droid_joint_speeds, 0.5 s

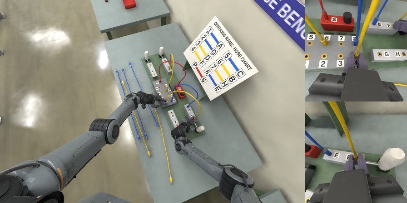R joints 29 14 -94 56 45 -64 83, 507 -189 68, 69 -45 -57, -54 -84 0, 14. L joints 31 -6 17 23 -40 -32 -48, 570 32 69, 32 -67 -67, -89 -45 2, 14. Torso joints 663. Base. Camera 214 16 971, 35 11 -93, 29 -96 0

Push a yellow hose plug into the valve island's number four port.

[0.02, 0.03, 0.00, 0.06, 0.02, -0.02, -0.03, 1.00, -0.03, -0.02, -0.02, 0.10, -0.02, -0.03, 0.05, 1.00, 0.002, 0.000, 0.000, 0.000]
